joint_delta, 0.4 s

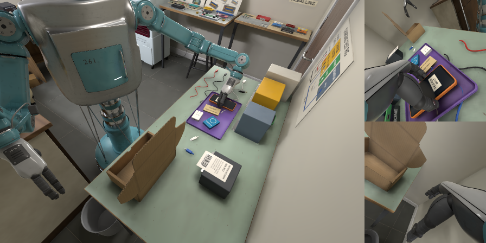R joints 36 20 0 112 30 -104 -2, 518 -278 152, 0 0 -100, 97 25 0, 96, tips 15 -12 123, 21 106 124, 4 106 125. L joints 24 58 -3 65 92 -88 -85, 422 509 25, 0 0 -100, -42 91 0, 65, tips 15 -7 124, 21 -86 125, 4 -87 125. Torso joints 328. Base. Camera 876 -109 644, -53 41 -74, 55 83 7

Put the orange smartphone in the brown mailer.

R499500500500500500500500 L501525516539515476540485t501479498i499514499m500508499 B500500500
